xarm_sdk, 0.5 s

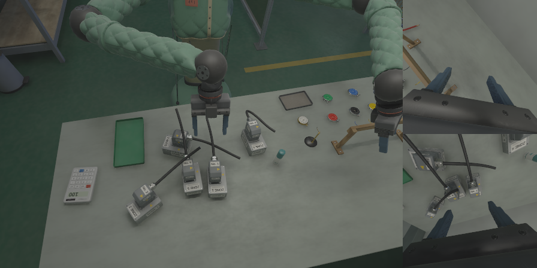R 945 38 261, 35 2 -94, -5 100 0, 80. L 957 617 227, 32 39 -86, 77 -64 0, 80. Camera 1344 14 875, -53 -1 -85, 0 100 -1
right.set_servo_cartesian([944.9, 38.0, 261.4, -179.9, 20.3, -177.1])
right.set_gripper_position(617)
left.set_servo_cartesian([957.4, 616.9, 226.7, -179.9, -30.2, 50.1])
left.set_gripper_position(620)

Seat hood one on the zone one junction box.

right.set_servo_cartesian([926.0, 32.0, 269.6, -179.9, 20.0, -177.1])
left.set_servo_cartesian([958.3, 617.0, 225.4, -179.9, -30.2, 50.1])
